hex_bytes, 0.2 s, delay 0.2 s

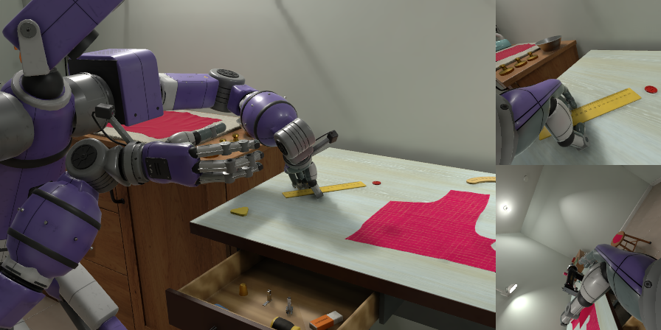R -32 237 812, 89 -13 44, 44 4 -90, 96, tips 15 -12 123, 21 106 124, 4 106 125, -13 107 122. L 136 529 1293, 33 94 7, 23 -1 -97, 21, tips 18 -21 106, 17 -70 107, 6 -44 74, -10 -40 66. Camera 524, -2 33 95, 100 5 0

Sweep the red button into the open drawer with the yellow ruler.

800800800800800800000800800800800800800800800800800800800800800800800800800CF68017E17F48008147FA800800800800800800
